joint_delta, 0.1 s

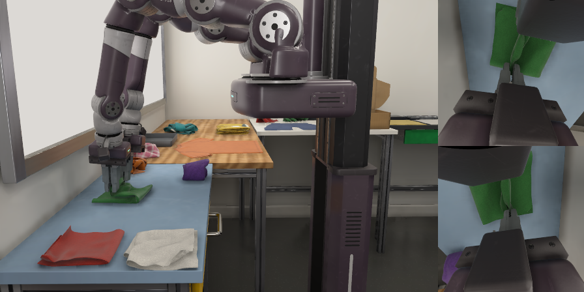R joints -16 72 -12 107 -125 -9 54, 464 -47 846, 8 15 -98, 100 -5 8, 3. L joints -14 68 -3 100 -129 -12 50, 475 49 846, 7 -19 -98, -99 5 -8, 9. Torso joints 804. Base. Camera 183 993 1136, 0 -98 -19, -100 0 -1

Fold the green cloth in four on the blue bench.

R508517499477509495482501 L503526485475455491543498 B500500500
